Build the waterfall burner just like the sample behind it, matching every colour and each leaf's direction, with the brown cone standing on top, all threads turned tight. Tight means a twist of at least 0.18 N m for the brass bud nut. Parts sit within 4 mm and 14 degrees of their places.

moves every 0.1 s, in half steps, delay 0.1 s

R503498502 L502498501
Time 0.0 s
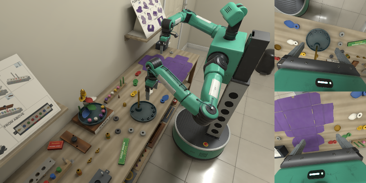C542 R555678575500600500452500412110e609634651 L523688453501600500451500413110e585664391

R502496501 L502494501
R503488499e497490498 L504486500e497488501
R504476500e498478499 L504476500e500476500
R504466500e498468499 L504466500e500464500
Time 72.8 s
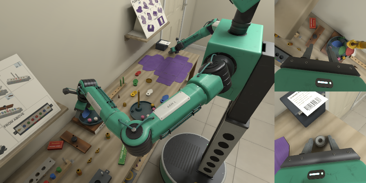C542 R591740677471571565591500541054e655635594 L418681408458591503508500600051e500627333

R501498498500500500460
R501496498500500500490
R501496498500500500490
R501498498500500500490
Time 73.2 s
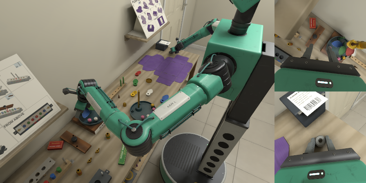C542 R591740677471571564591500541038e654635594 L418681408458591503508500600051e500627333

hold
hold
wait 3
R504482498
R500466493
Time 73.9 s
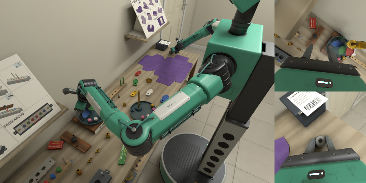C542 R591740677471571564591500541038e654635594 L418681408458591503508500600051e500627333

R489454468500494500500
R476454437500488500500
R468460416500484500500
R460470402500480500500
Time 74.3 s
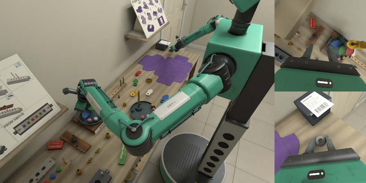C542 R588731668467571563589500546038e661628595 L418681408458591503508500600051e500627333

R457476396500478500500
R457478396500478500500
R458476394500478500500e512484500
R458476394500478500500
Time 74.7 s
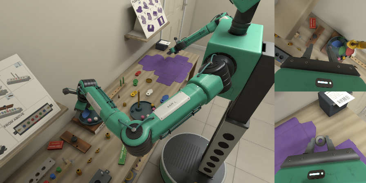C542 R579725645458571557580499560038e668624594 L418681408458591503508500600051e500627333

R459476397500478500500
R459476397499478502500
R458476394499478502500
R460476395500478500500
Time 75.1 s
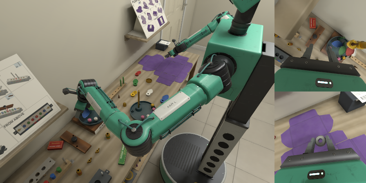C542 R569720622449571549569500572038e670622594 L418681408458591503508500600051e500627333

R459476397500478500500
R457476396500478500500
R460476395500478500500
R460476395500478500500e468506507
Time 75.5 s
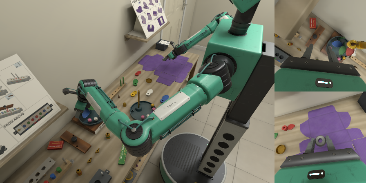C542 R560715599442571540556499583038e668623594 L418681408458591503508500600051e500627333

R460476395497478501500
R460474395497478501500
R460476395500480500500
R460476395500480500500
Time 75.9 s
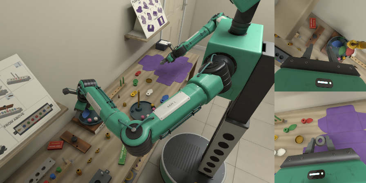C542 R551710576436571530542500591038e661624595 L418682408458591503508500600051e500627333

R460476395500478500500
R460474395500478500500e435518504
R462474394500478500500e427516501
R461476396499478502500
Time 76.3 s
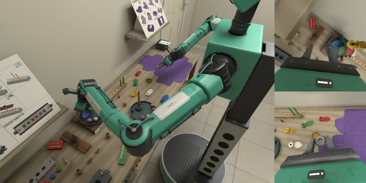C542 R542704553432571519527499596038e649629596 L418682408458591503508500600051e500627333

R462476394499478502500
R462476394500478500500
R461476396500478500500
R461474396499480502500
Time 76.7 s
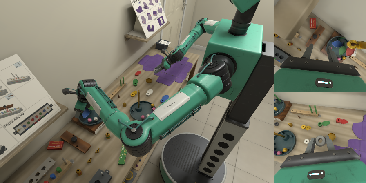C542 R533699530430571508510499599038e632634595 L418681408458591503508500600051e500627333

R464474395500480500500
R462474394500478500500
R462474394498478499500e400502465
R464476395497478501500e401498458
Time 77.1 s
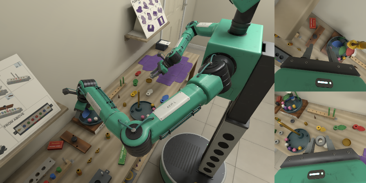C542 R525694507430571496494500600038e612638589 L418682407458591503508500600051e500627333

R464476395499478502500e405498456
R466476399500480500500e411500450
R470476413500482500500
R477480429499484502500
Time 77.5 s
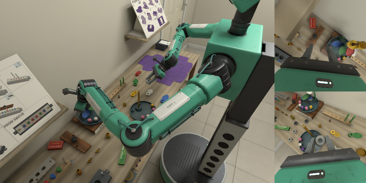C542 R516689484431571485479500598038e591637579 L418682407458591503508500600051e500627333

R483486446499488502500
R488488461500492500500
R492490474500494500500
R497494482
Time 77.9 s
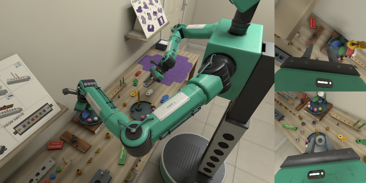C542 R512687473433571480471499596038e580636572 L418682407458591503508500600051e500627333

R500496488
R501496494500498500500
hold
hold
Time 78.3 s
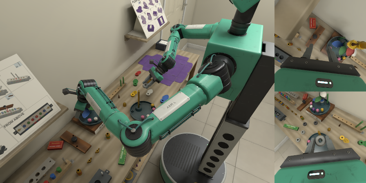C542 R512686470433571478469499595038e578636570 L418682407458591503508500600051e500627333

hold
hold
hold
R505498503
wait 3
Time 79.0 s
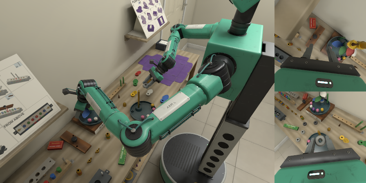C542 R512686471433571478469499595038e578636571 L418682407458591504508500600051e500627333

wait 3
R490500494
R475500488
R457502482
R449504477
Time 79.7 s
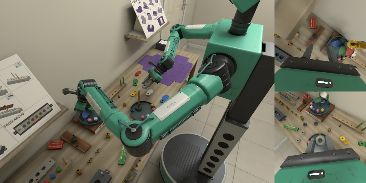C542 R509686470433571478469500595038e576636569 L418682407458591503508500600051e500627333

R462512482
R482520492
R498524499
R504522500
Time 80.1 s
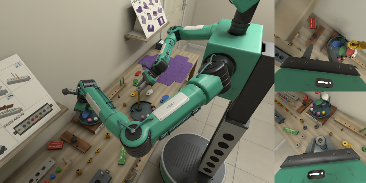C542 R500689466433571479469499595038e571637563 L418682407458591504508500600051e500627333

R503520502 L504496500
R502524501
R504544500
R504562500
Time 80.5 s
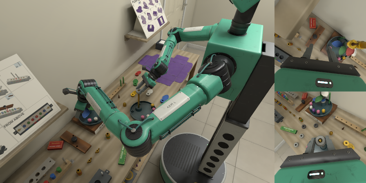C542 R500695466433571478469500595038e572640563 L418681407458591504508500600051e500627333

R503576502
R503584502
R504588500
R504584500
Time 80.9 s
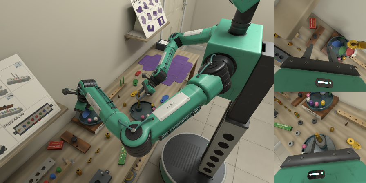C542 R500711466433571478469500595038e575650560 L418682407458591503508500600051e500627333

R504576500
R503568502
R503548502
R503528502
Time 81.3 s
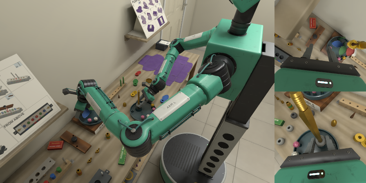C542 R500729465433571478469500595038e578659556 L418682407458591503508500600051e500627333

hold
hold
hold
hold
hold
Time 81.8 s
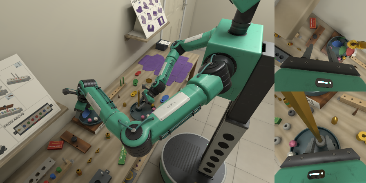C542 R500732465432570478469500595038e579661555 L418682407458591503508500600051e500627333

R503504502501500498512
hold
R503498499500500500500
hold
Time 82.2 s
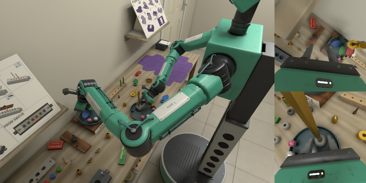C542 R500733466433571478469500595050e579661554 L418682407458591503508500600051e500627333

R503494502
R511486504
R523478509
R539464513
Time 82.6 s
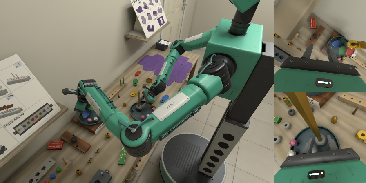C542 R502731466433571478469500595050e580661555 L418682407458591504508500600051e500627333

R556456519501500498503
R575466530501496494500
R588484540503494488500e540476554
R594496546505494487500
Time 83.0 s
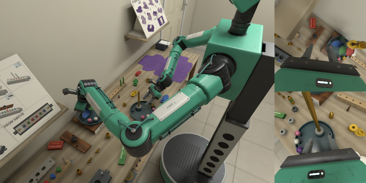C542 R515724472436573478467500595053e585657564 L418682407458591504508500600051e500627333

R597502548506492485503
R599508549506492482500
R594514546505492484500
R582518539505494487500
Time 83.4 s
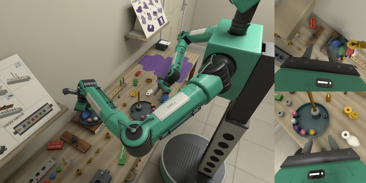C542 R536725482446581478462500593056e595651576 L418681407458591504508500600051e500627333

R567518532504496489500
R549516524505496491500
R536512519503496495500
R525508512502498497500
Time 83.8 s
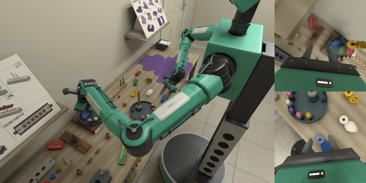C542 R549729488453586479459499591056e603648581 L418681407458591503508500600051e500627333

R517504510
R513502505501500498500
R508502502
hold
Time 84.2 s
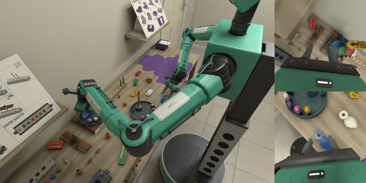C542 R552730490454586480458499591056e606647583 L418682407458591503508500600051e500627333

hold
hold
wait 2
R494506494500498500497
R487516487
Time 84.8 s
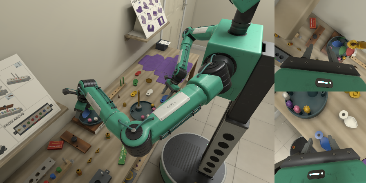C542 R552730490454587480458499591056e606647583 L418682407458591503508500600051e500627333

R481528484
R482534483500500500497
R492532490
R499526497
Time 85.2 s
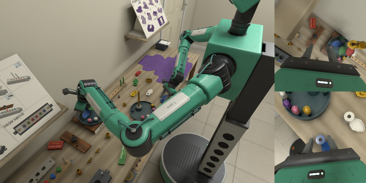C542 R547737486455587479457499591050e601651579 L418682407458591503508500600051e500627333

R503516502
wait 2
R502498501500500500460
R502498501500500500460
R503498499500498500460
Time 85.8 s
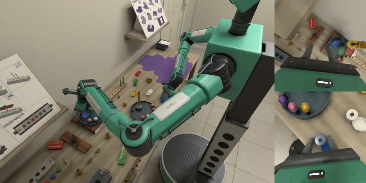C542 R547740486455587479458499591050e601653578 L418682407458591503508500600051e500627333

hold
hold
hold
R502500501500502500463
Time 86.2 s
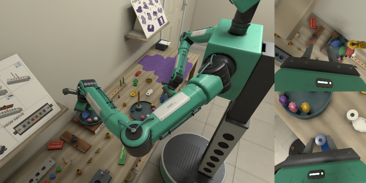C542 R547740486455587479457499590038e601653578 L418682407458591503508500600051e500627333

hold
hold
hold
R502486501
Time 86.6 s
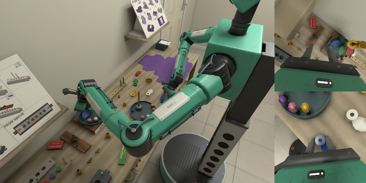C542 R547740486455587479458500591037e601653577 L418682407458591503508500600051e500627333

R502470501
R503444499
R503424499
R501416498
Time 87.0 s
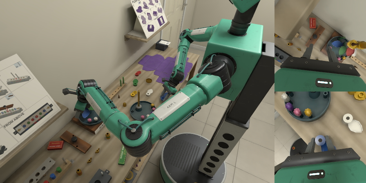C542 R547731486455587479458499591037e600650579 L418682407458591503508500600051e500627333

R500418500
R500438500
R502460501
R502480501
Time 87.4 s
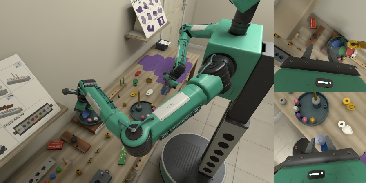C542 R547716486455587479457499590037e598640582 L418682407458591504508500600051e500627333

hold
hold
R503500499499500502500
hold
hold
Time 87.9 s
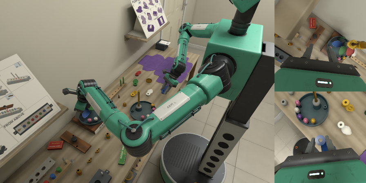C542 R547715486455587479457499590037e598639583 L418682407458591504508500600051e500627333

hold
B500501500
B500503500
B500505500
B500507500
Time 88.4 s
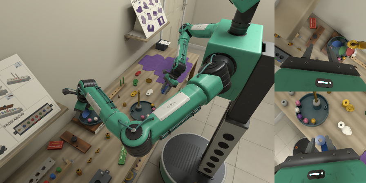C542 R547715486454587479457500590037e598639582 L418681407458591503508500600051e500627332

B500508500
B501509500
B501510500
B500510500
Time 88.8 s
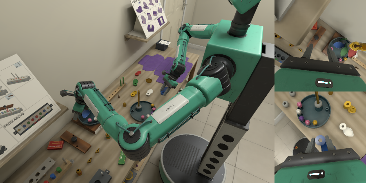C542 R545715483454587479457500590037e596639579 L416682404458591504508500600051e498627329

B500509500
B500508500
B500507500
B500505500
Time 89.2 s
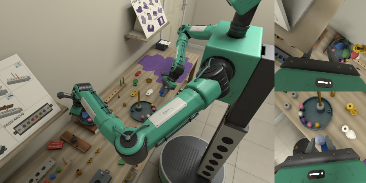C542 R543715479455587479457499590037e594639576 L414682400458591504508500600051e496627326

B500503500
hold
R503498502
B500501500
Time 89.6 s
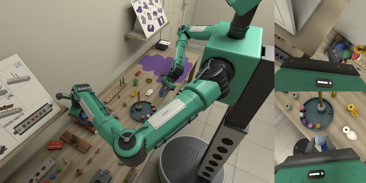C542 R542715478455587479457500590037e593639575 L413682399458591504508500600051e495627325

B500503500
B500504500
B501504500
B501504500
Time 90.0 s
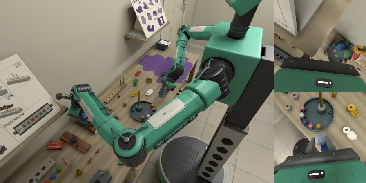C542 R542715477454587479457500590037e593639574 L413681398458591503508500600051e495627324

B500505500
B500505500
B500505499
B500504500
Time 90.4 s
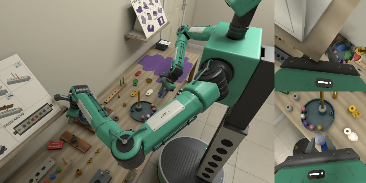C542 R541715476455587479457500590037e591639572 L412682397458591503508500600051e494627322

B500503500
B500503500
hold
hold
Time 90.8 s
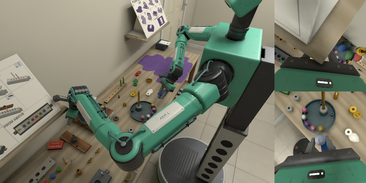C542 R540715474454587479458500591037e591639571 L411682396458591504508500600051e493627321

hold
hold
L503498502500500500500
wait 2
L503496499
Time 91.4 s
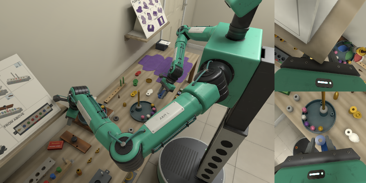C542 R540715474454587479458500591037e591639571 L411682396458591503509500600051e493627321

hold
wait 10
L515496495
L529496487
L547498475
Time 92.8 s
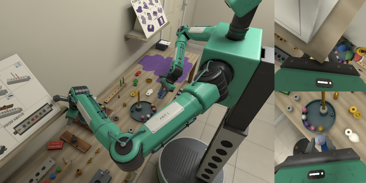C542 R540715474455587479458500591037e591639571 L412682395458591503509500600051e493627320

L565498464
L579496456500498500500
L585496455500494500500
L580498454500486500500
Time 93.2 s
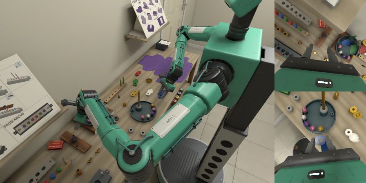C542 R540715474455587479457500591037e591639571 L425681387458590503508500600051e501622309

L569500457500476500500
L551500465500472500500
L534500474501472498500
L521500484501480498500
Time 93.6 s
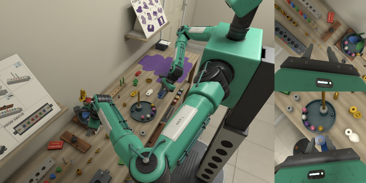C542 R540715474454587479458500591037e591639571 L439682378457590497492500600051e509616301

L514498492500488500500
L507498495500494500500
hold
hold
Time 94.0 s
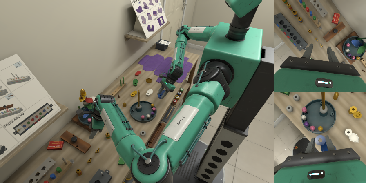C542 R540715474454587479458500591037e591639571 L442682375458591493481499598051e510615300

hold
hold
L503496502
L504496505
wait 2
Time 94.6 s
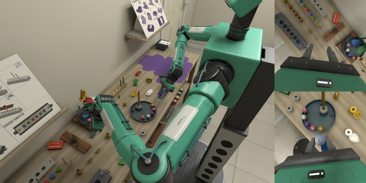C542 R540715474454587479458500591037e591639571 L442682376458591493481499598051e510615300

hold
B500504500
B500514500
B500529500
L500502493 B500543501
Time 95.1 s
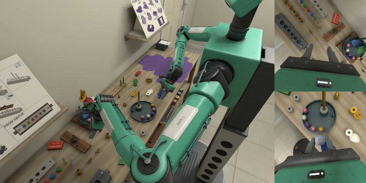C542 R539715473454586479457500591037e589639569 L441681375458590492481500598051e509615298

B501552501
B501555501
B500554500
B500546500
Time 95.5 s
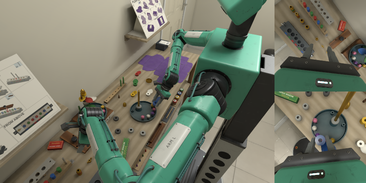C542 R528715453455587479457499590037e578639550 L430682354458591492481499598051e498615279

B501536501
B500522501
hold
hold
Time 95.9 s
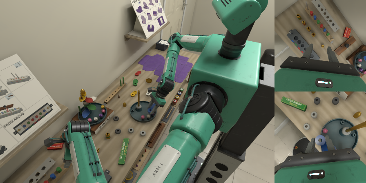C542 R519715439455587479457499590037e571639536 L422682340459591493481499598051e490616265

R503496506499504502500 B500500500
R496494502500512500500
R489490498501520498500
R488488505502528501500
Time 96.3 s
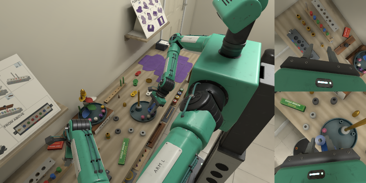C542 R520714440454586480461500592037e570640536 L423681341458591492481500598051e490615265

R490486513502534501500
R491484516500536500500
R489484515500538500500
R488486512500538500500
